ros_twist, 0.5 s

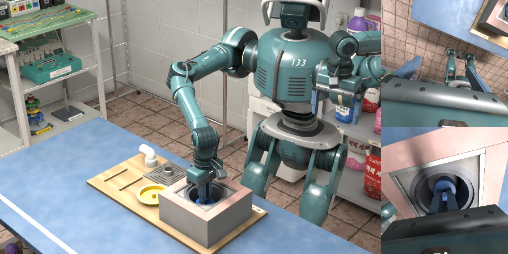R 549 -8 87, 0 -1 -100, 99 -13 0, 12. L 314 274 352, 0 0 -100, 0 -100 0, 110. Base. Camera 1670 795 1090, -70 -53 -48, -59 80 -2

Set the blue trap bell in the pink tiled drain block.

right_twist: {linear: {x: 0.000, y: 0.000, z: -0.008}, angular: {x: 0.00, y: 0.00, z: 0.00}}
right_gripper: {position: 0.028}
left_twist: {linear: {x: 0.000, y: 0.000, z: 0.000}, angular: {x: 0.00, y: 0.00, z: 0.00}}
left_gripper: {position: 0.110}
cmd_vel: {linear: {x: 0.000, y: 0.000}, angular: {z: 0.000}}
